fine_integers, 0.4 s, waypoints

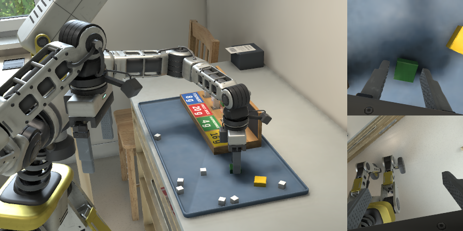R 260 -292 1177, 0 0 -100, 0 -100 0, 110. L 491 145 879, 0 0 -100, 12 -99 0, 48. Base. Camera 548 -1032 1624, -17 88 -45, 99 16 -6
26021,-29216,117683,-31409,4,2,11000,49133,14458,87869,-31352,-1821,-49,4813,0,0,0

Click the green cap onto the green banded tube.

26042,-29218,117740,-31412,-2,-2,11000,49122,14407,87095,-31359,-1812,-41,4813,11,7,-1
